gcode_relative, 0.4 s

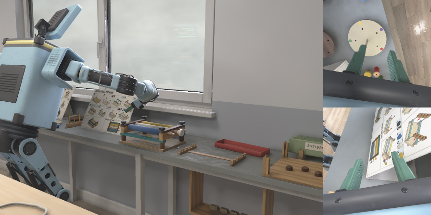R 469 -313 937, -4 83 -55, 96 19 22, 54. L 334 360 978, 1 1 -100, -83 56 0, 42. Base. Camera -1070 -1654 1274, 81 57 -16, 58 -82 1

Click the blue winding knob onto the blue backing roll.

T1 G91 G1 X-26.6 Y103.3 Z-20.2 A-7.6 B-20.5 C18.4 S53.8
